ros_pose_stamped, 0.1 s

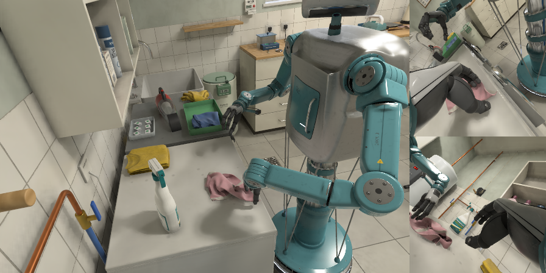R 404 -83 1001, 47 63 -62, 38 49 78, 46, tips 15 16 125, 21 77 126, 4 77 126. L 378 189 877, 0 0 -100, -1 100 0, 52, tips 15 -13 124, 21 -80 125, 4 -80 125. Base. Camera 562 820 1555, -5 -84 -53, -99 12 -10
right_pose: {position: {x: 0.4039, y: -0.0830, z: 1.0012}, orientation: {x: 0.288, y: 0.853, z: 0.414, w: 0.136}}
right_gripper: {position: 0.0456}
right_thumb: {thumb_x: 0.0152, thumb_y: 0.0165, thumb_z: 0.1246}
right_index: {index_x: 0.0215, index_y: 0.0767, index_z: 0.1257}
right_middle: {middle_x: 0.0038, middle_y: 0.0774, middle_z: 0.1259}
left_pose: {position: {x: 0.3784, y: 0.1887, z: 0.8774}, orientation: {x: -0.007, y: 1.000, z: -0.002, w: 0.002}}
left_gripper: {position: 0.0517}
left_thumb: {thumb_x: 0.0150, thumb_y: -0.0135, thumb_z: 0.1241}
left_index: {index_x: 0.0207, index_y: -0.0799, index_z: 0.1254}
left_middle: {middle_x: 0.0040, middle_y: -0.0804, middle_z: 0.1254}
base: {forward: 0.0000, left: 0.0000, turn_left: 0.000}

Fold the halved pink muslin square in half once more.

right_pose: {position: {x: 0.4037, y: -0.0827, z: 1.0011}, orientation: {x: 0.288, y: 0.853, z: 0.414, w: 0.136}}
right_gripper: {position: 0.0455}
right_thumb: {thumb_x: 0.0155, thumb_y: 0.0168, thumb_z: 0.1249}
right_middle: {middle_x: 0.0036, middle_y: 0.0775, middle_z: 0.1258}
left_pose: {position: {x: 0.3784, y: 0.1887, z: 0.8704}, orientation: {x: -0.007, y: 1.000, z: -0.001, w: 0.002}}
left_gripper: {position: 0.0519}
left_thumb: {thumb_x: 0.0150, thumb_y: -0.0132, thumb_z: 0.1241}
left_index: {index_x: 0.0207, index_y: -0.0800, index_z: 0.1254}
